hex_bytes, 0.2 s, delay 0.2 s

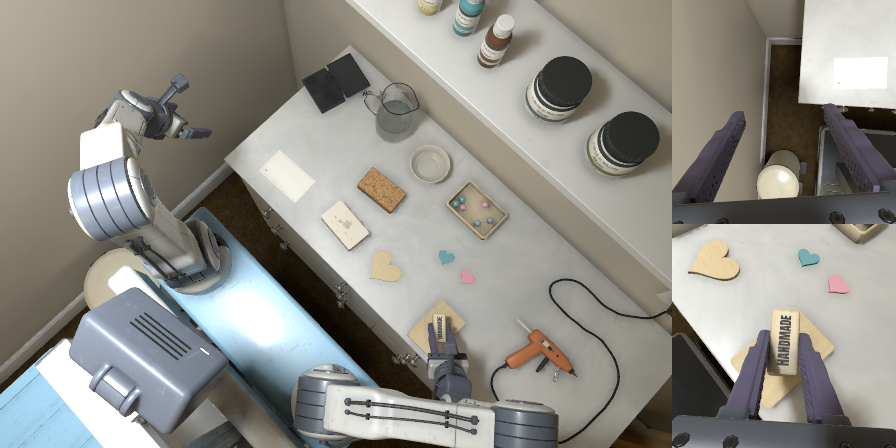R 220 1341 60, 0 73 68, 100 0 -1, 27. L -321 1137 484, 17 92 35, 80 8 -60, 80. Camera 1414, -1 97 22, 100 1 0

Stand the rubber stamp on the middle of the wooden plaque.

77C8088927EF801800C908007FF800800800800000
